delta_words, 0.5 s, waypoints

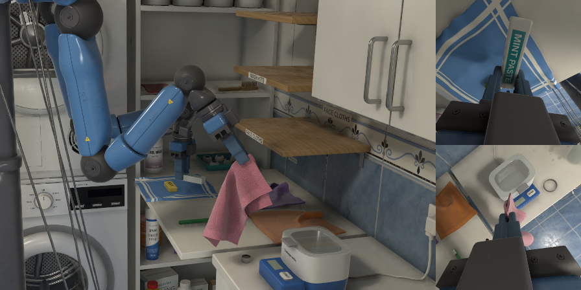R 73 384 1373, 59 80 -10, -16 0 -99, 4. L -101 611 1940, 1 100 -1, -49 0 -87, 25. Base. Camera 677, 1 25 97, 100 -3 0

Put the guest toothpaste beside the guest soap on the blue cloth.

R right 0 tipaway 0 close 2 L left 23 down 6 away 76 cw 32 close 2 B500500500
